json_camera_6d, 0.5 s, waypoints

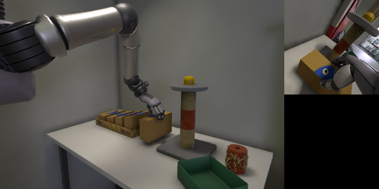R 63 98 793, 19 92 35, 72 12 -69, 49, tips 14 10 105, 18 71 105, 3 71 105, -10 71 102. Base. Camera 1090, -1 -98 -17
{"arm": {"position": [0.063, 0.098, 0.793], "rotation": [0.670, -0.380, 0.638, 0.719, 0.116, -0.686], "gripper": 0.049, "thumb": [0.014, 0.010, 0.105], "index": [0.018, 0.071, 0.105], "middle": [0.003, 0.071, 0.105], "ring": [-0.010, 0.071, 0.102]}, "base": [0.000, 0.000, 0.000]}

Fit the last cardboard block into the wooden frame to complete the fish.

{"arm": {"position": [0.026, 0.054, 0.856], "rotation": [0.620, -0.465, 0.632, 0.748, 0.107, -0.655], "gripper": 0.035, "thumb": [0.012, 0.018, 0.104], "index": [0.018, 0.069, 0.105], "middle": [0.003, 0.068, 0.105], "ring": [-0.011, 0.070, 0.102]}, "base": [0.000, 0.000, 0.000]}
